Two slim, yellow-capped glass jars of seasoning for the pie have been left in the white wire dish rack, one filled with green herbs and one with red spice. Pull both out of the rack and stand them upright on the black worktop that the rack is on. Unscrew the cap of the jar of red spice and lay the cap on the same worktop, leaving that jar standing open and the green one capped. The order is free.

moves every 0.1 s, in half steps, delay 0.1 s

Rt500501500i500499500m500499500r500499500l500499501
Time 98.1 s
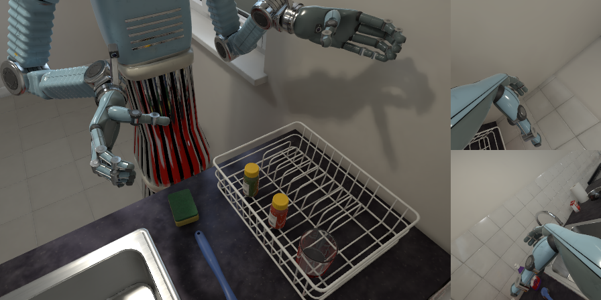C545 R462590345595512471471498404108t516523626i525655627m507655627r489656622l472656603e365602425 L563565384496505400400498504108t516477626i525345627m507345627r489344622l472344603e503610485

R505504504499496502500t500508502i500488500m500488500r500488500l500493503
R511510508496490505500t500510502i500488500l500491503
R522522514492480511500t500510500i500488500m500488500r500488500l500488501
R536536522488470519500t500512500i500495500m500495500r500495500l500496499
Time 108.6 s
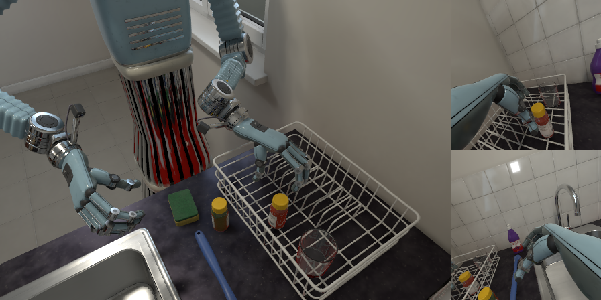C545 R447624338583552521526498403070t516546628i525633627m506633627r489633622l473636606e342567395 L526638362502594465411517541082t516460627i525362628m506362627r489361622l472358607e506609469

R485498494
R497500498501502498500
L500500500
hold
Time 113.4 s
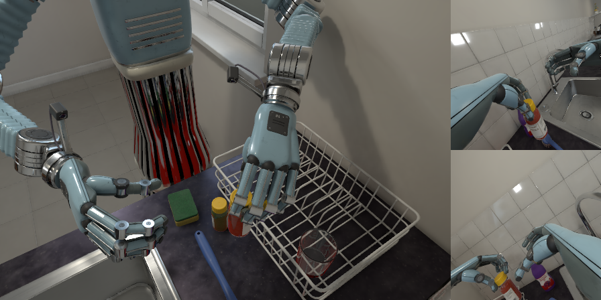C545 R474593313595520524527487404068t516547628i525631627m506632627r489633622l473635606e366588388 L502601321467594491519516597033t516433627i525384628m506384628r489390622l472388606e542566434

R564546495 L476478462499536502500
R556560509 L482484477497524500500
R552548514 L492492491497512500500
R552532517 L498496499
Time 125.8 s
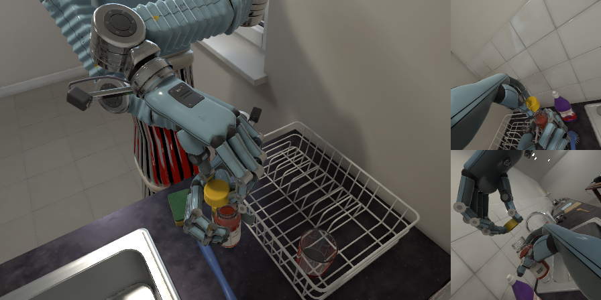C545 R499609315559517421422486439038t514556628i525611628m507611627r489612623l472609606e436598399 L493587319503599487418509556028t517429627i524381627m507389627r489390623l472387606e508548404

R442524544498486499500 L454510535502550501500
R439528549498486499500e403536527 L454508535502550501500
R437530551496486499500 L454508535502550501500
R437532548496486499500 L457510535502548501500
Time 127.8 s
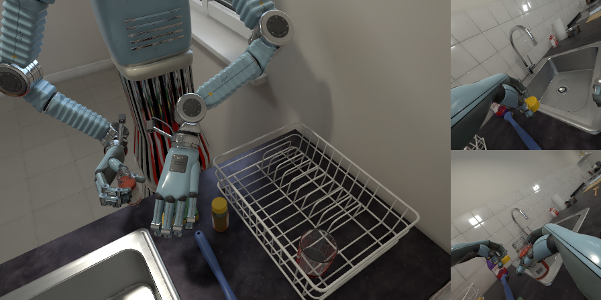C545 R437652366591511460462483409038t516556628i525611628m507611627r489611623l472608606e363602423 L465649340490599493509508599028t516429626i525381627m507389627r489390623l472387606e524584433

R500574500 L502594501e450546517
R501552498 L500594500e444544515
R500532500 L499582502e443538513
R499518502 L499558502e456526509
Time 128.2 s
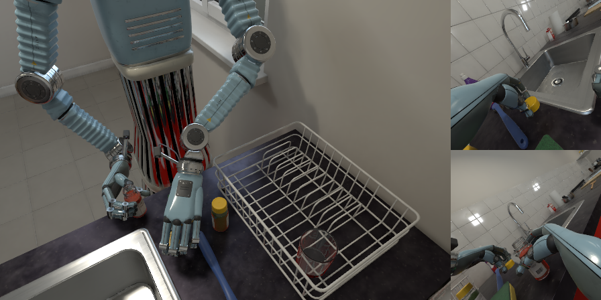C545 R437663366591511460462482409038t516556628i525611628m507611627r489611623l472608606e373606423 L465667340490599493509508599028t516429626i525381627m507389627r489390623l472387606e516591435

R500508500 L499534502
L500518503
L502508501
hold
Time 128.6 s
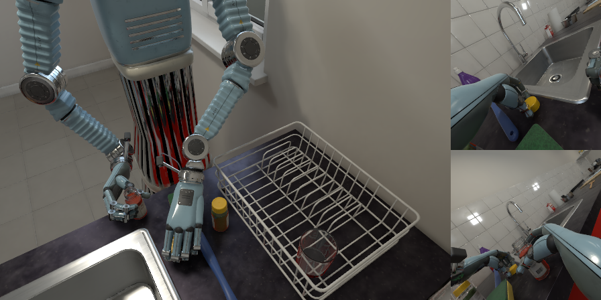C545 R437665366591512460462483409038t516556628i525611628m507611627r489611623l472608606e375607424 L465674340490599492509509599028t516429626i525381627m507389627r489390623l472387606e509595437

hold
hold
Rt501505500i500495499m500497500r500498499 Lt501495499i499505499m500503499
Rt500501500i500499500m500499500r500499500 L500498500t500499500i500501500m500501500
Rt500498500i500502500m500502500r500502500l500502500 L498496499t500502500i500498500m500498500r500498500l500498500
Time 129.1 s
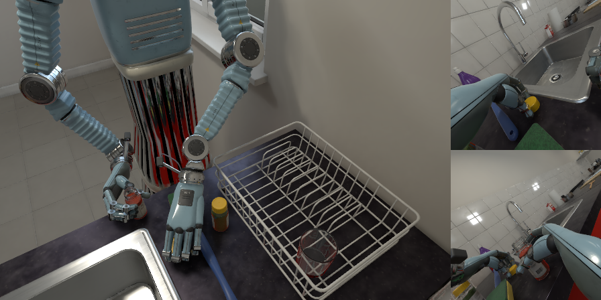C545 R437665366591512460462483409039t516556628i525611628m507611628r489611623l472608606e375607424 L465674340490599492509509599029t517430626i525380627m507389627r489390623l472387606e509595437

Rt500496500i500504500m500504500r500504500l500505500 L500494500t500504500i500496500m500496500r500495500l500495500
Rt500491500i500514500m500513500r500510501l500514500 L502488501t500512501i500491500m500489500r500488500l500488500
Rt500480498i500527498m500523499r500520500l500525500 L502480501t500519502i500486500m500484500r500484500l501487500
R502498501t500486499i500520499r500519500 L502460501t500514501i500493500m500488500
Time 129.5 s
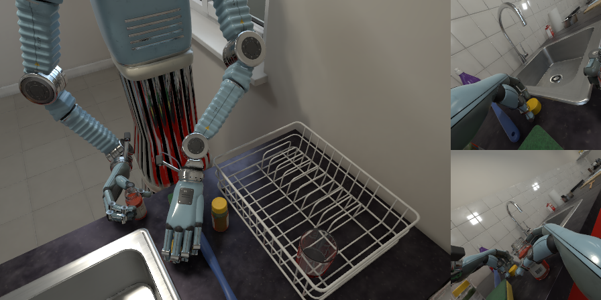C545 R437665366591512460462483409056t516549628i525622628m507621628r489619624l472619607e375607424 L465672340490599492509509599045t516438627i525373628m507381628r489381623l472378606e510595437

R499496502t500496499i500508499m500510499r500513498l501511499 L505442504i500501499l500494500
R489494504t500504500r500505499l500506499 L505428504i500506500e552466491
R477492511l500504500 L503422502e551460485
R457482521 L500420503e545460486
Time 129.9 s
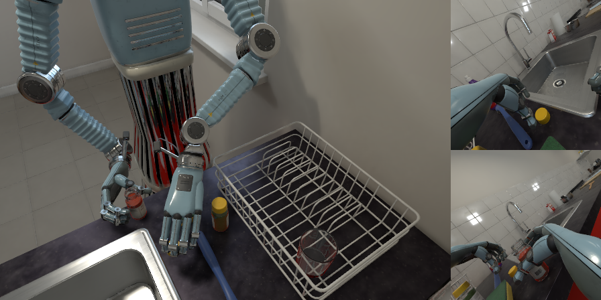C545 R434664367591512460462483409077t516542627i525636627m507636627r489636623l472638606e372606424 L466657341490599492508509599061t516449628i525372627m507372628r489372623l472370606e521588435

R441470526 L499424502e537462487
R441448526 L500442500e526470489
R448426523 L500464500e516482492
R458414519
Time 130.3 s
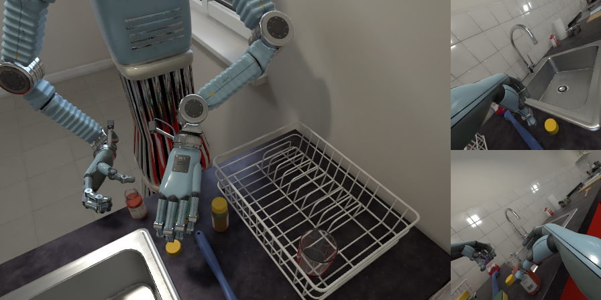C545 R423655372591512460462483409077t516543628i525636627m507636627r489636623l472639606e361600426 L466645341490599492509509599060t516449628i525373628m507372628r489372623l472370606e527583433

R466414515e432442497 L500496500
R477434511e455456494
R488460506
R495482504
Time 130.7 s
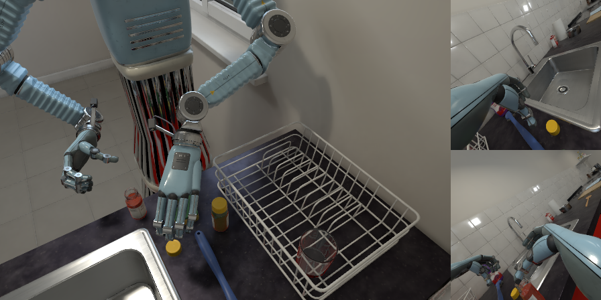C545 R417639375591513460462483409077t516543628i525636627m507636627r489636623l472639606e344587426 L466644341490599492509509599060t516449628i525373628m507372628r489372623l472370606e528581433

hold
R500498500
hold
hold
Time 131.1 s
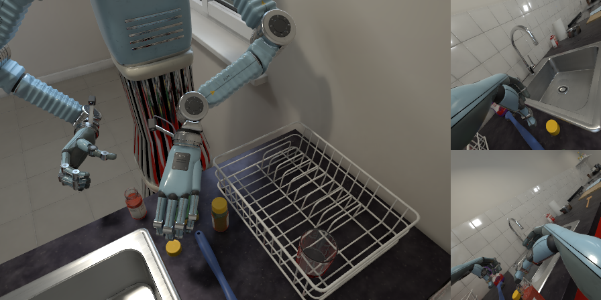C545 R416638375591512460462483409077t516543628i525636627m507636627r489636623l472639606e344586426 L466644341490599492509509599060t516449628i525373628m507372628r489372623l472370606e528581433

hold
hold
hold
hold
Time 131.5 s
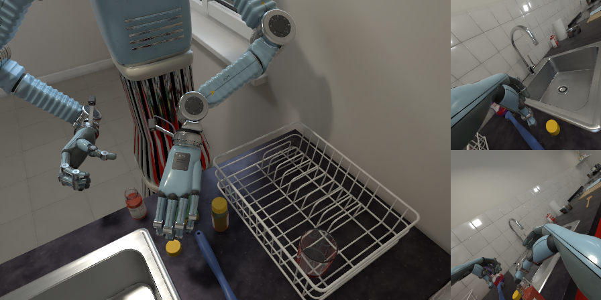C545 R416638375591512460462483409077t516543628i525636627m507636627r489636623l472639606e344586426 L466644341490599492509509599060t516449628i525373628m507372628r489372623l472370606e528581433

done
